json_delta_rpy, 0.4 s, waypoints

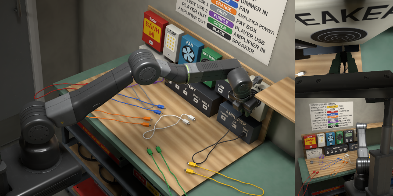R 818 -348 174, 44 2 -90, 2 -100 -1, 15. Base. Camera -456 -1138 1357, 53 58 -63, 77 -63 7

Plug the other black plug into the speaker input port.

{"arm": {"position": {"x": 23.3, "y": -0.2, "z": -1.3}, "rotation": {"roll": -0.3, "pitch": -0.8, "yaw": -0.2}, "grip": 0.00}, "base": {"forward": 0.1, "left": -0.1, "turn_left": 0.0}}
